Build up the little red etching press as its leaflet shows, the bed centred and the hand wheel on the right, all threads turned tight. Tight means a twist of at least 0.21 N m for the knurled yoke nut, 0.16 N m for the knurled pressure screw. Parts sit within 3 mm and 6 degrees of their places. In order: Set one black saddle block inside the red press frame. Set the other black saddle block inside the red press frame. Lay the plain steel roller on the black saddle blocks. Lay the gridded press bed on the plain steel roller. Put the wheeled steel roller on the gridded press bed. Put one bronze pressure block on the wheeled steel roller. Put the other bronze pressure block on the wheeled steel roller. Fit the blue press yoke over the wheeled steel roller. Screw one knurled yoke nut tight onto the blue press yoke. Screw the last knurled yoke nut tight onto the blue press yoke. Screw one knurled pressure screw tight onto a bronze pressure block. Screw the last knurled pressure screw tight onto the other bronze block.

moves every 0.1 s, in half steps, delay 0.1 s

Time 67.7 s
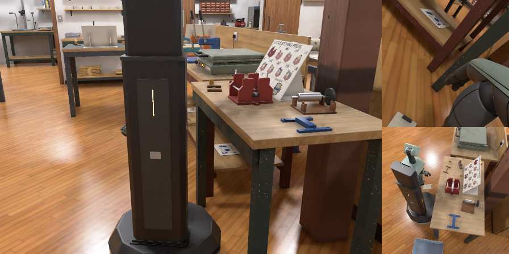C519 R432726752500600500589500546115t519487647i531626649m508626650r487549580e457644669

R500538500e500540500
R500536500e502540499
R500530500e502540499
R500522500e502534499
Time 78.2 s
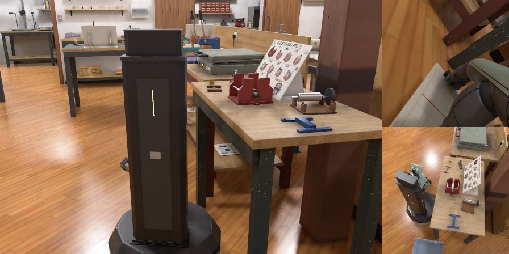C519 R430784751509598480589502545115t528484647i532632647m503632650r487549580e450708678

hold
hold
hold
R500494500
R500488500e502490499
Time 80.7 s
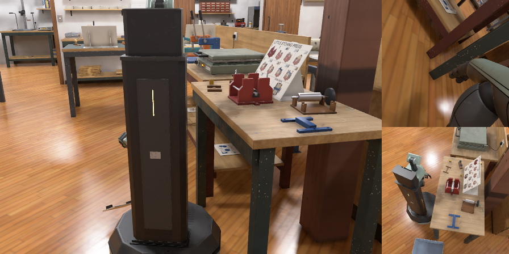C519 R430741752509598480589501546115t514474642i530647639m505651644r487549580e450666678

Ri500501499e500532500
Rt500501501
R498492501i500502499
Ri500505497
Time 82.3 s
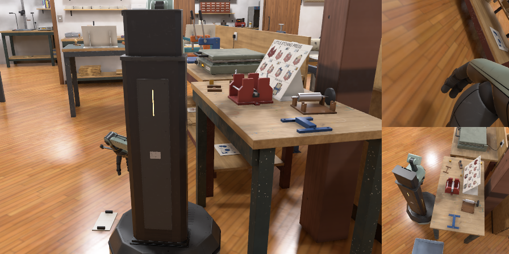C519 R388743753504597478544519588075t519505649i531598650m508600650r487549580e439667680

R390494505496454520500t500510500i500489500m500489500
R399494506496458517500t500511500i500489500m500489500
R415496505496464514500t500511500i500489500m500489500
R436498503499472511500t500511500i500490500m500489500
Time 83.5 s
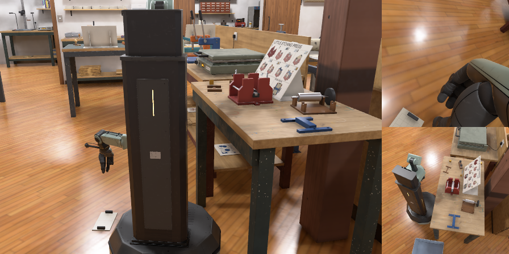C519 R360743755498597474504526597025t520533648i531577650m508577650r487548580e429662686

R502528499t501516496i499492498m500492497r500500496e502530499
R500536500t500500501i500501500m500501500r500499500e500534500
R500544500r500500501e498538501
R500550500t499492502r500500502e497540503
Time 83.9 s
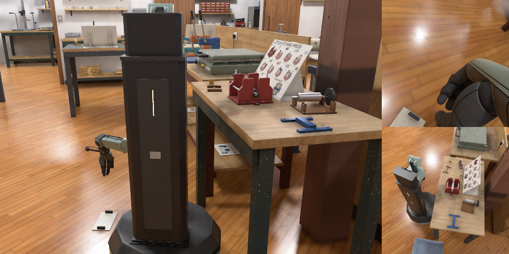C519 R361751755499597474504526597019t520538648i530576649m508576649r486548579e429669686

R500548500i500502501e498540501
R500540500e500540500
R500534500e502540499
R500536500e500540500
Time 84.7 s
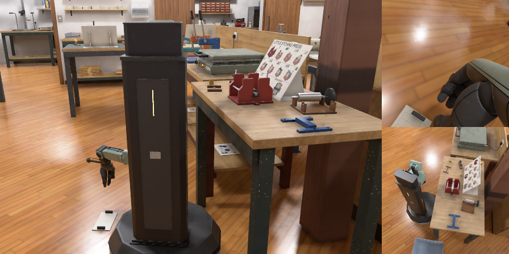C519 R361770755499597474504526597024t519535649i530578650m508577649r486548580e429687686

R500538500e500540500
R500540500e500540500
R500540500e500540500
R500540500e500540500
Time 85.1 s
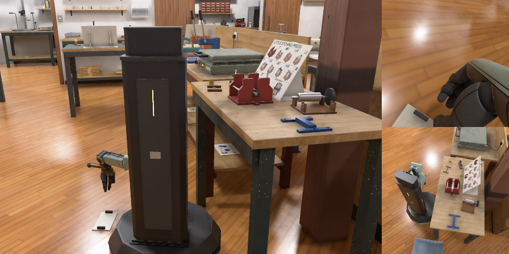C519 R361779755499597474504526597024t519535649i530578650m508577649r486548580e429695686

R500538500e500540500
R500538500e500540500
R500538500e500540500
R500538500e500540500
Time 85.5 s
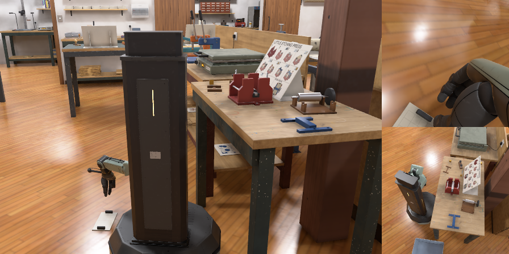C519 R361787755499597474504526597024t519535649i530578650m508577649r486548580e429704686

R500540500e500540500
R500540500e500540500
R500538500e500540500
R500538500e500540500
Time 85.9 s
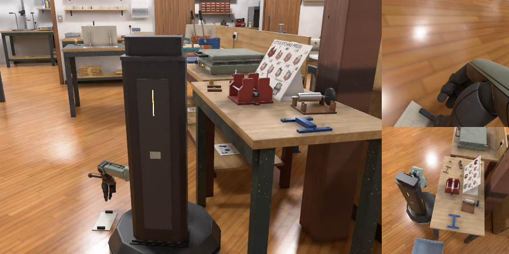C519 R360796755499597474504526597024t519535649i530578650m508577649r486548580e429713686

R500538500e500540500
R500532500e502542499
R500522500e503536497
R500512500e502520499
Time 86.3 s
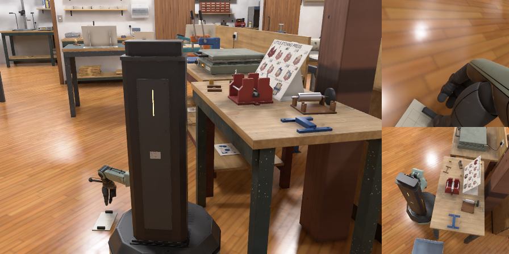C519 R360803755498597474504526597024t519535649i530578650m508577649r486548580e429722686

hold
hold
hold
hold
R502514499501500502500
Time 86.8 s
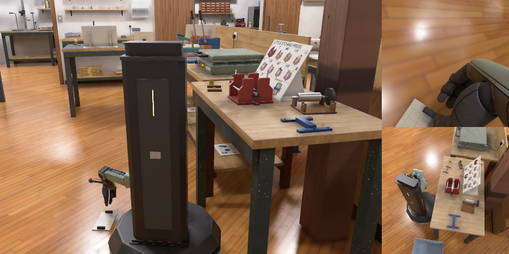C519 R360803755498597474504526597024t519535649i530578650m508577649r486548580e429722686

R503528497503502503500
R507540496504502505500
R507542496505502506500
R506538498504502505500
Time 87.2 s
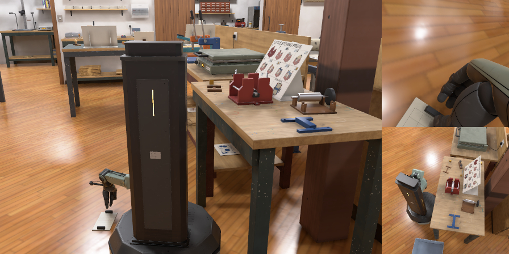C519 R361810754496597476504524597024t519535649i530578650m508578649r486548580e431723685

R502530499504502505500
R502516499
hold
hold
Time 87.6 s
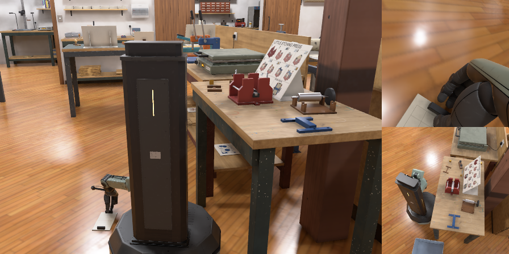C519 R362815754493597478505522597024t519535649i530578650m508578649r486548580e431724685

hold
R500506500498500501500
R500512500
R498512501
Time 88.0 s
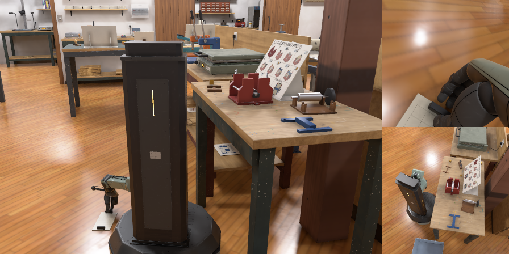C519 R362817754493597478505523597024t519535649i530578650m508578649r486548580e431723685

R498512501
R500512500
R502512499
R500506500
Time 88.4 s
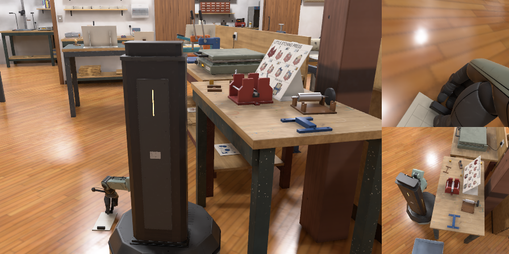C519 R362819754493597478505522597023t519535649i530577650m508578649r486548580e429722686

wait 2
R502504499t500504500i501497500m500497500
R502506499t500505500i501495500m500496500
Rt500505500i500495500m500496500
Rt500499500i500495500m500496500
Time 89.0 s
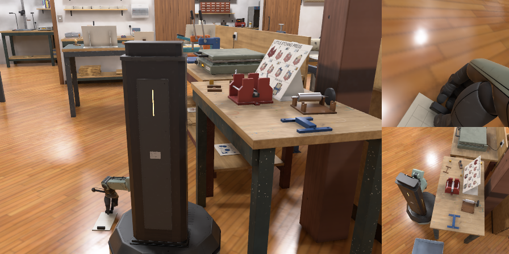C519 R362819754492597478505522597017t519538649i531573650m508574649r486548580e429722686

Rt500499500i500495500m500496501
Ri500499500m500496501
Rt501514496i499495498m500497498r500500499
Rt503527491i498490496m499492495r500500496
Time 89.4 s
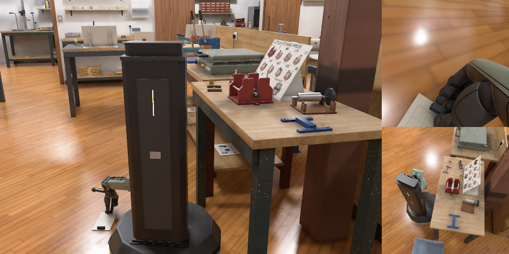C519 R362819754492597478505522597015t519537649i531570650m508570650r486548580e429722686

R500502497t504535486i497485494m499487493
R502494499r500500496
R502484499i497485494r500500497
R502478499i498488495m499486493r500500497
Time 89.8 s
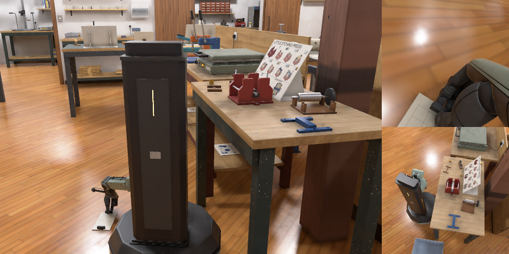C519 R362818754493597478505522597008t519542648i530566649m508570649r486548575e430723685

R498474501r500501497
R498474501
R500476500r500501497
R500484500
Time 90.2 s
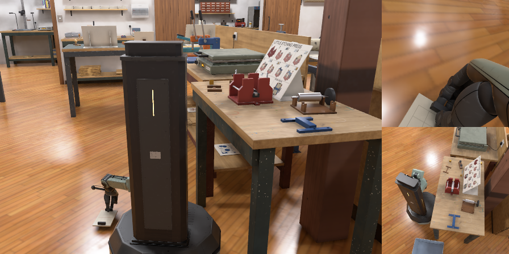C519 R362813754493597479505522598007t519542648i530566649m508570649r486549571e432724684

Rr500501497
hold
hold
R500480500r500502499
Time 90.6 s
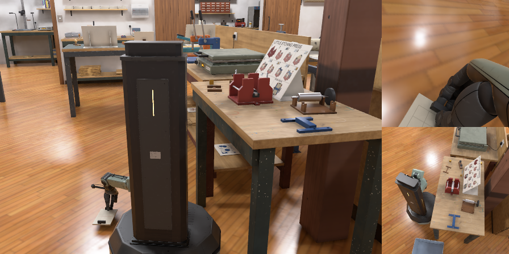C519 R362812754493597479505522597007t519542648i530566649m508570649r486550568e432724684

R500460500500500500500
R500442500503500500500
R499434498506500500500
R499430498504500499500
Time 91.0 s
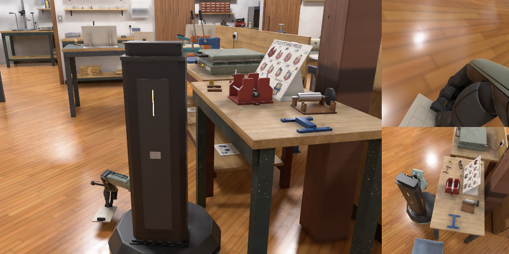C519 R362803754492598481505519598007t519542648i530566649m508570649r486552567e435727680

R500430500504500499500
R502440499
R502454499502500499500
R498474501
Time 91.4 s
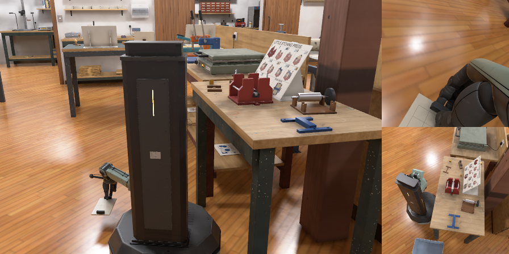C519 R362789754492599486505515599007t519542648i530566649m508570649r486552567e437728678

hold
Ri498489496m499485493
hold
hold
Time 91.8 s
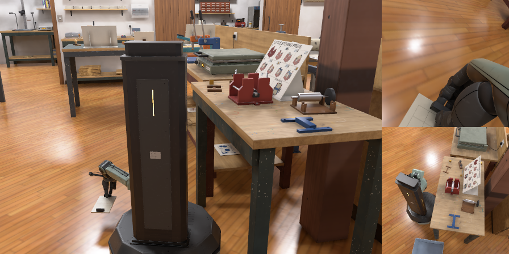C519 R362787754493599486505514599007t519542648i530567649m507570649r486552567e436728678

R500494500
R500488500e500492500
R500482500e500482500
R500476500e500476500
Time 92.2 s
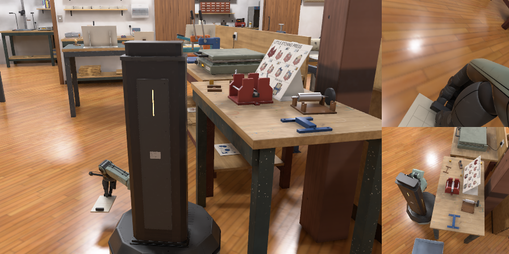C519 R362786754493599486505514599007t519542648i530567649m507570649r486552567e436726678

R500470500e500470500
R500464500e500464500
R500458500e500460500
R500454500e500460500
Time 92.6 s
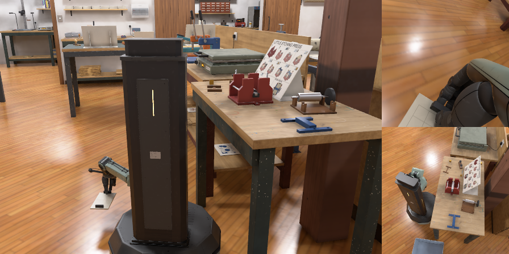C519 R362779754493599486505514599007t519542648i530567649m507570649r486552567e437719678

R500450500e500460500
R500452500e500460500
R500458500e500460500
R500462500e500460500
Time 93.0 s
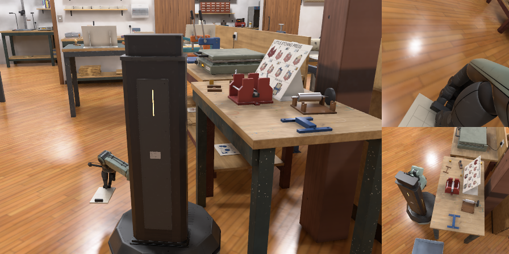C519 R362769754493599486505514599007t519542648i530567649m507570649r486552567e437710678

R500460500e500460500
R500458500e500460500
R500458500e500460500
R500460500e500460500
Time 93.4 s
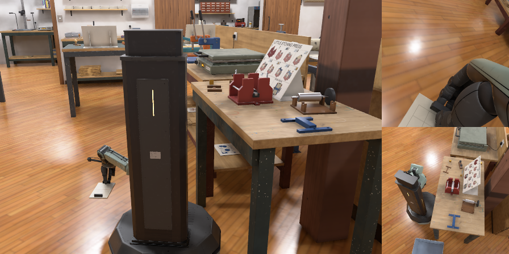C519 R362760754493599486505514599007t519542648i530567649m507570649r486552567e437701678

R500458500e500460500
R500458500e500460500
R500460500t503531487m500485492e500460500
R500462500e500460500
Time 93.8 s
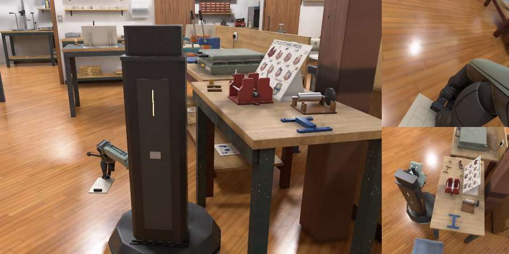C519 R362751754493599486505514599007t519542648i530567649m507570649r486552567e437693678

R500460500e500460500
R500460500e498460501
R500460500e498460501
R498460501e498460501
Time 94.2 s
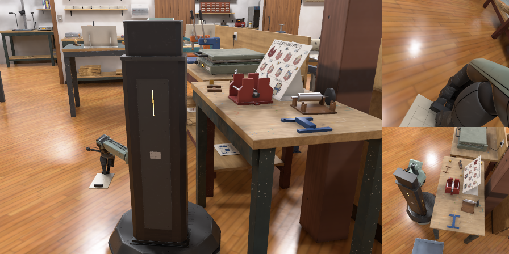C519 R362743754493599486505514599007t519542648i530566649m509570649r486552567e437684678

R498458501e500460500
R500458500i499491496m498484492e500460500
R500458500e500460500
R500460500e500460500
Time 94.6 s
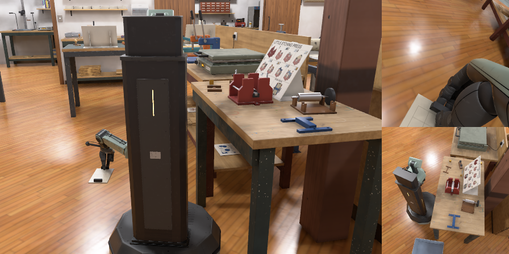C519 R362734754493599486505514599008t518542648i530567649m508570649r486552567e436675678

R500460500e500460500
R500456500e500460500
R500456500e500460500
R500460500e500460500
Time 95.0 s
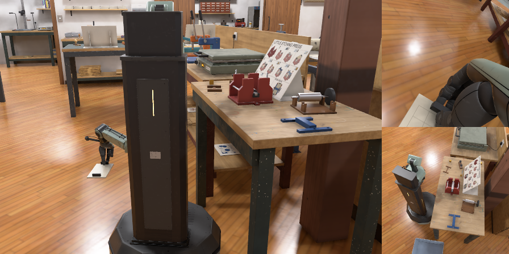C519 R362725754493599486505514599008t518542648i531567649m507570649r486552567e436667678

R500462500e500460500
R500458500e500460500
R500458500e500460500
R500460500e500460500
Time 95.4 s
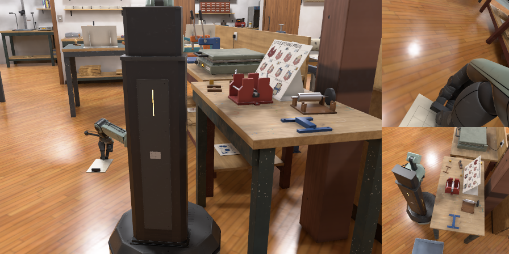C519 R362717754493599486505514599008t518542648i531567649m507570649r486552567e436658678

R500460500e500460500
R500458500e500460500
R500458500e500460500
R500458500e500460500
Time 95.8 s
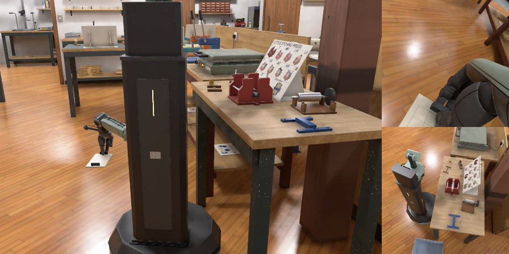C519 R362708754493599486505514599008t518542648i531567649m507570649r486552567e436649678

R500460500e500460500
R500460500e500460500
R500458500e500460500
R500460500e500460500
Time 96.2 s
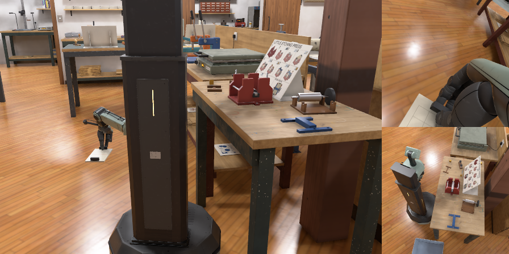C519 R362700754493599486505514599008t518542648i531567649m507570649r486552567e436641678

R500460500e500460500
R500462500e500460500
R500466500e500460500
R501474502e500464500
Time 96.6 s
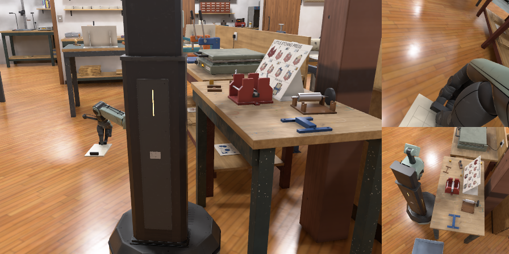C519 R362691754493599486505514599008t518542648i531567649m507570649r486552567e436632678

R501480502e500474500
R500486500e500486500
hold
hold
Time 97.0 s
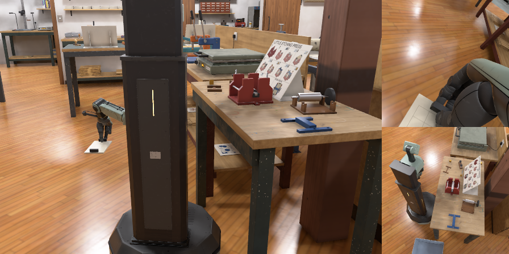C519 R362688754493599486505514599008t518542648i531567649m507570649r486552567e436629678

R500496500
R500492500
R500488500e500490500
R500482500e500482500
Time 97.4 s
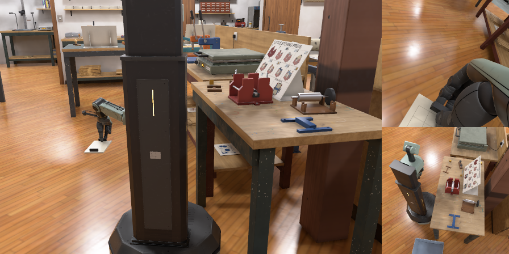C519 R362687754493599486505514599008t518542648i531567649m507570649r486552567e436628678

R500476500e500476500
R500470500e500470500
R500462500t505531487e500464500
R500458500e500462500
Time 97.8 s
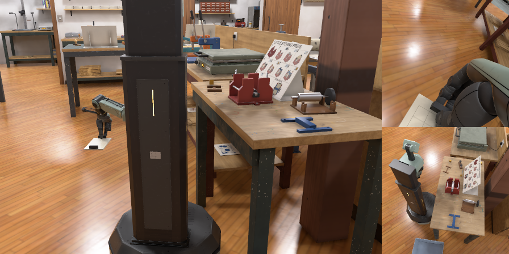C519 R362681754493599486505514599008t518542648i531567649m507570649r486552567e436622678

R500452500e500462500
R500450500e500462500
R500456500e500462500
R500462500e500462500
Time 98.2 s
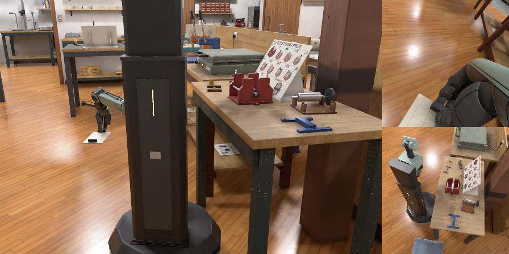C519 R362671754493599486505514599008t519542648i531567649m507570649r486552567e436614678

R500462500e500462500
R500458500e500462500
R500460500e500462500
R500460500e500462500
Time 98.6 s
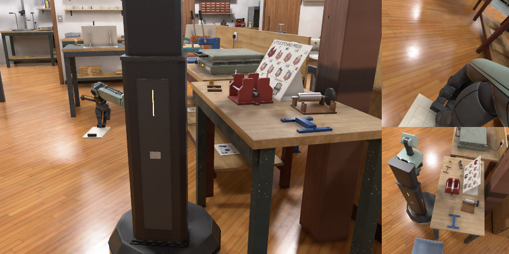C519 R362663754493599486505514599008t519542648i531567649m507570649r486552567e436605678

R501462502e500462500
R501462502e500462500
R500462500e500462500
R500460500e500462500
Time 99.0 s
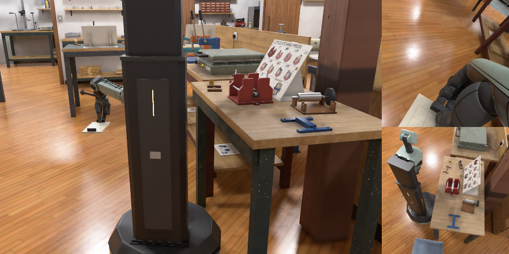C519 R362655754493599486505514599008t519542648i531567649m507570649r486552567e436597678

R500460500e500462500
R500460500e500462500
R500460500e500462500
R500464500e500462500
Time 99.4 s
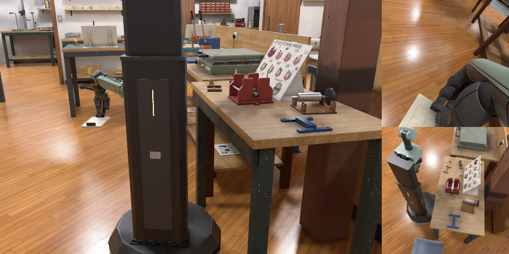C519 R362646754493599486505514599008t519542648i531567649m507570649r486552567e436589678

R500464500e500462500
R502460499e500462500
R500458500e500462500
R500462500e500462500
